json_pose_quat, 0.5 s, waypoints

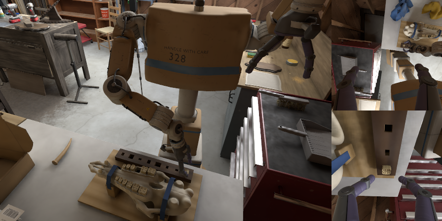R 327 35 77, 6 36 -93, -98 17 0, 54, tips 0 -36 146, 0 35 146. L 341 229 575, 0 0 -100, 0 -100 0, 126, tips 0 75 146, 0 -74 147. Base. Camera 858 -9 806, -78 -9 -62, -15 99 3
{"right": {"position": [0.327, 0.035, 0.077], "rotation": [0.140, -0.632, 0.753, 0.118], "gripper": 0.054, "thumb": [0.000, -0.036, 0.146], "index": [0.000, 0.035, 0.146]}, "left": {"position": [0.341, 0.229, 0.575], "rotation": [0.000, -1.000, 0.000, 0.001], "gripper": 0.126, "thumb": [0.000, 0.075, 0.146], "index": [0.000, -0.074, 0.147]}, "base": [0.000, 0.000, 0.000]}

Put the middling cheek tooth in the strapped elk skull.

{"right": {"position": [0.328, 0.033, 0.074], "rotation": [0.143, -0.631, 0.753, 0.118], "thumb": [0.000, -0.035, 0.146]}}
